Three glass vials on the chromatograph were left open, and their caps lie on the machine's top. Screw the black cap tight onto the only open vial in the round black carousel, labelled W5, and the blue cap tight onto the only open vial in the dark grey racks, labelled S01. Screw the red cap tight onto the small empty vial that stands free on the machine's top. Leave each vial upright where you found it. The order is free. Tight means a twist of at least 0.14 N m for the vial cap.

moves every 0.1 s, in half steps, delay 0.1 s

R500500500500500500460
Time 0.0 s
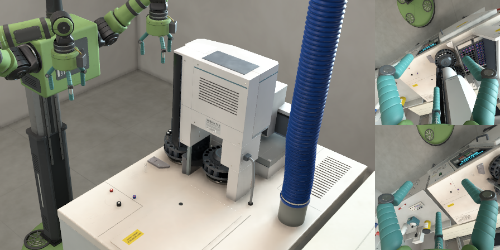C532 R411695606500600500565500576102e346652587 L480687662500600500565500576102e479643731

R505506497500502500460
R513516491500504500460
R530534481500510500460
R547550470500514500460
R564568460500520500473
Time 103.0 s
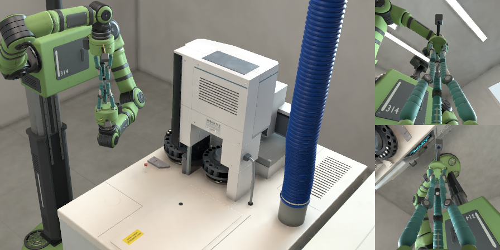C532 R434699644500600500429500430015e379643600 L434709644499400500598499481013e451761712

R500502500500548500500 L500498500499362502500
R500502500500548500500 L500500500500364500500
R500502500500548500500 L500498500502364501500
R500502500500550500500 L500498500502364501500e434514503
R500502500502550501500 L500498500500364500500
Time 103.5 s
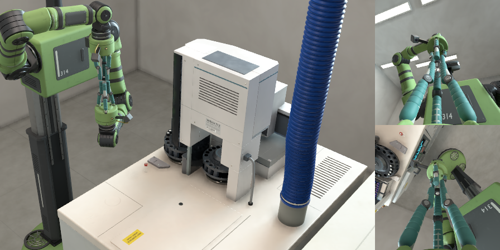C532 R434699644500600500410500457015e378640602 L434709644500400500574500568013e438766714

R500500500500550500500 L500498500500362500500
R500502500500548500500e491482519 L500500500500362500500
R500502500500548500500 L500500500499362502500e428502491
R500502500500548500500 L500500500500364500500e451500492
R500500500500546500500 L500500500500372500500e477498496
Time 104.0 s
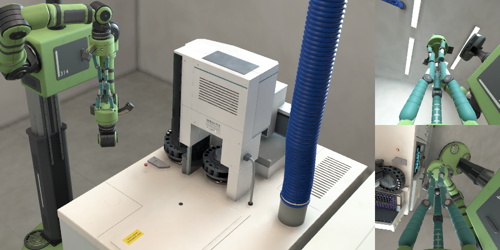C532 R434699644500600500401500489015e376637605 L434708644500400500489500599013e424767714

R500500500500542500500 L500500500500382500500e496498499
R502500501500534500500 L500500500500402500500e496500499
R502500501500528500500 L500500500500420500500e498500499
R500500500500518500500 L500500500500448500500
hold
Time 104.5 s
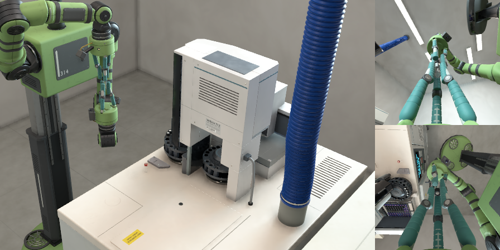C532 R434699644500600500401500514015e374635608 L434708644500400500427500568013e421767713

hold
hold
R501500498500502500500
hold
R500500500500504500500 L500500500500498500500
R500500500500508500500 L500500500500494500500e504500501
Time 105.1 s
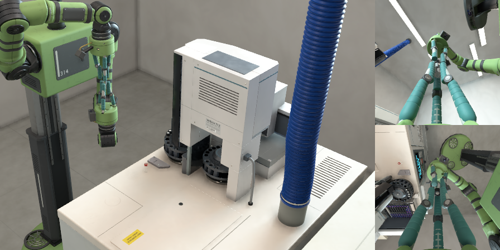C532 R434699644500600500401500516015e374634608 L434708644500400500422500562013e421767713

R500500500500512500500 L500500500500490500500e507500501
L500500500500490500500e509500502
R502500501500508500500
hold
R500500500
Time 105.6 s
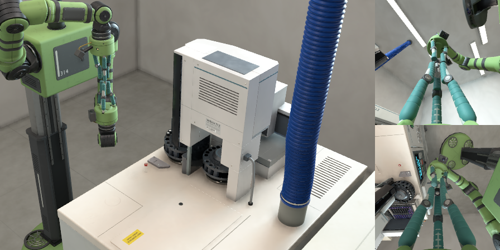C532 R434699644500600500402500521014e374634608 L434708644500400500419500559013e422767713

hold
hold
L500500500500498500514
hold
hold
hold
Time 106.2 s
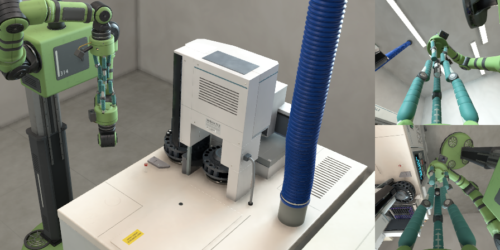C532 R434699644500600500403500522014e374634609 L434708644500400500419500559027e422767713

R500490500
R500476500500502500500
R503454500500506500500
R506434500500510500500
R521434497500512500500
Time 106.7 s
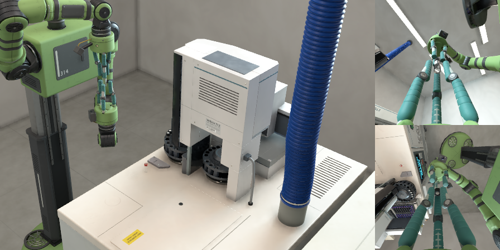C532 R434695644500600500403500524014e373633609 L434708644500400500419500558027e422767713

R543450493500512500500
R573482486499514502500
R599518483499518502500
R614554482500520500500
R615586486500520500500
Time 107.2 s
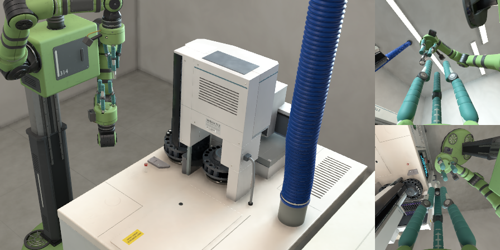C532 R445689642499600500406499534014e380633613 L434708644500400500419500558027e422767713

R607606489500520497500
R599618493500522497500
R594622492500522497500
R593624493500522497500
R594624492498520499500
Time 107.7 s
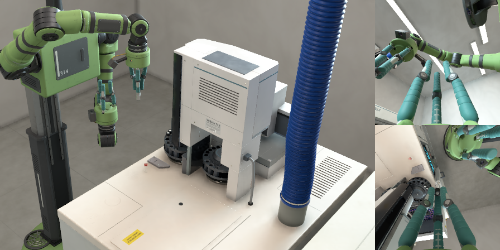C532 R466710640499600500412499547014e399643617 L434708644500400500419500558027e422767713

R596624493498520499500
R594614486498518499500
R592594476500514497500
R578572467500510497500e557602523
R560552464e542590513
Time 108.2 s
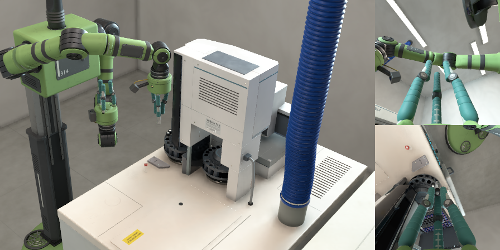C532 R484732637499600500418499557014e416661623 L434708644500400500419500558027e422767713

R538538472e527568505
R519526482 L498498499
R508518494
hold
hold
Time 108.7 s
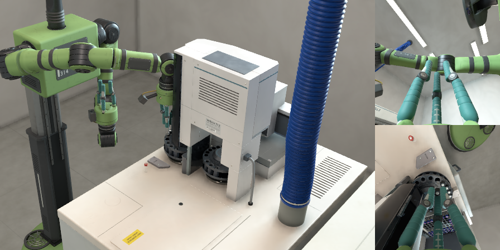C532 R490738633500600500419500559014e421673625 L434708644500400500419500558027e422767713

hold
hold
R500510497
R500518497
R500526497
R500526500
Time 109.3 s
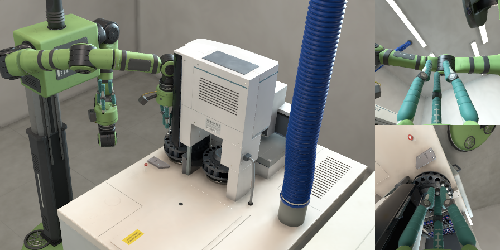C532 R491739633500600500419500559014e422674625 L434708644500400500419500558027e422767713

R500522500
R500516500
R500510500
R500508500
hold
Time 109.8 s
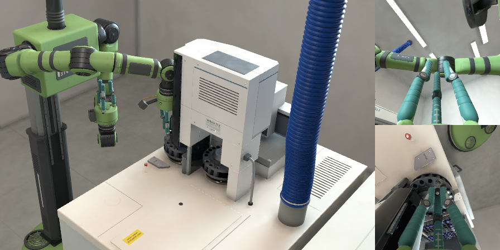C532 R491744633500600500419500559014e422676624 L434708644500400500419500558027e422767713

hold
hold
hold
R500512500
R500524500
R500536500
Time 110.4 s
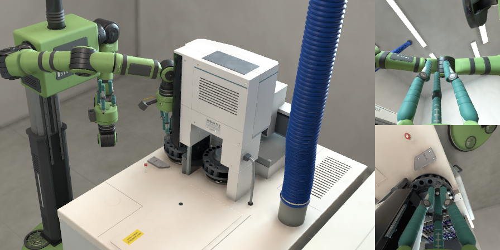C532 R491744633500600500419500559014e422677624 L434708644500400500419500558027e422767713

R500538500
R500530500
R500522500
hold
hold
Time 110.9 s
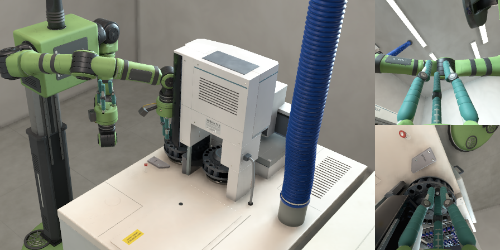C532 R491751633500600500419500559014e422680624 L434708644500400500419500558027e422767713

hold
hold
R500502500500500500510
R500502500500500500505
hold
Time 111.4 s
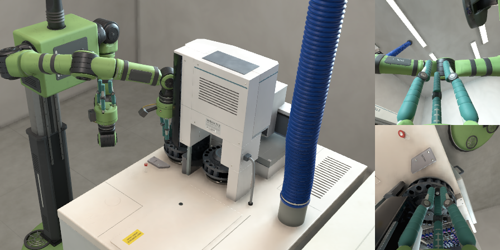C532 R491751633500600500419500559016e423680624 L434708644500400500419500558027e422767713

hold
R501498498
R500486500
R500470500
R497448503
